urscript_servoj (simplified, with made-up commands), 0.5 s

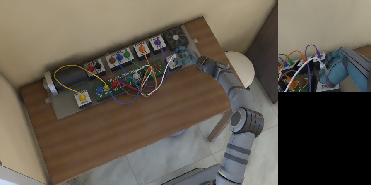R joints 48 63 26 72 74 43 -54, 646 -128 65, 33 85 -42, 94 -35 3, 3, tips 15 28 91, 15 48 92, 6 38 53. Torso joints 493. Base. Camera 90 265 1424, 32 -13 -94, -41 -91 -1
servoj([0.8325, 1.1083, 0.4601, 1.2643, 1.2971, 0.7520, -0.9509])
rq_move(246)
set_thumb([0.015, 0.028, 0.091])
set_index([0.015, 0.048, 0.092])
set_middle([0.006, 0.038, 0.053])
set_torso([0.493])
set_base([0.000, 0.000, 0.0000])

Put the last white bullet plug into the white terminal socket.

servoj([0.8301, 1.1751, 0.4676, 1.2290, 1.3094, 0.7685, -0.9653])
rq_move(255)
set_thumb([0.016, 0.035, 0.088])
set_index([0.016, 0.041, 0.088])
